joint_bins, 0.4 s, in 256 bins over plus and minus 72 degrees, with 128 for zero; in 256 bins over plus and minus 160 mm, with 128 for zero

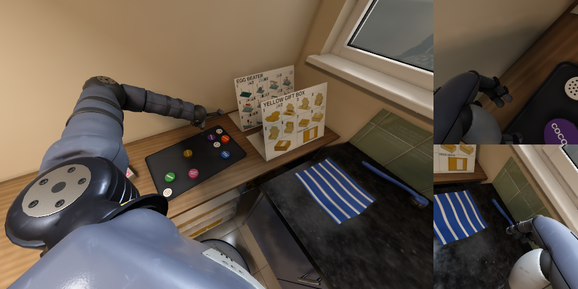R joints 59 106 -33 132 -86 73 -146, 377 -383 370, 0 0 -100, 100 0 0, 96, tips 15 -12 123, 21 106 124, 4 106 125, -13 107 122, -28 104 102. L joints 88 61 -120 93 43 -60 104, 560 444 54, 0 1 -100, -68 -73 -1, 46, tips 15 -16 125, 24 -77 125, 6 -78 126, -10 -40 66, -21 -39 59. Torso joints 838. Base. Head 34 50. Camera 114 41 635, 53 35 -77, 55 -83 0

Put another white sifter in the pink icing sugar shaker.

128 128 128 128 128 128 128 255 128 128 128 128 128 128 128 128 128 128 128 128 128 128 128 128 129 128 129 128 128 128 123 128 128 128 128 128 128 128 128 128 128 128 128 128 128 128 128 128 128 125 128 128
